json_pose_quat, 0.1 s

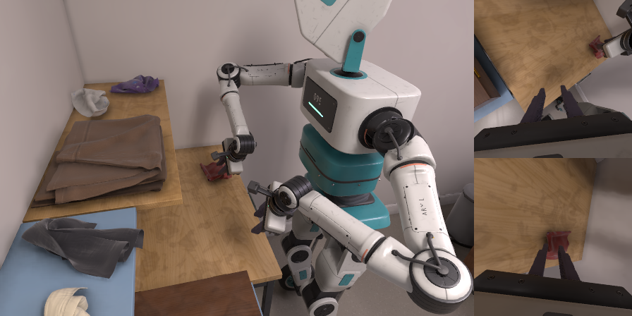R 394 -232 863, 21 -61 -77, 3 -78 63, 27. L 339 131 912, 16 -50 -85, -34 -84 43, 40. Base. Camera 546 756 1575, -18 -81 -55, -98 20 3
{"right": {"position": [0.394, -0.232, 0.863], "rotation": [0.328, 0.939, 0.050, 0.093], "gripper": 0.027}, "left": {"position": [0.339, 0.131, 0.912], "rotation": [0.244, 0.950, -0.149, 0.123], "gripper": 0.040}, "base": [0.000, 0.000, 0.000]}

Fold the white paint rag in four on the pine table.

{"right": {"position": [0.398, -0.225, 0.884], "rotation": [0.296, 0.948, 0.053, 0.109], "gripper": 0.030}}
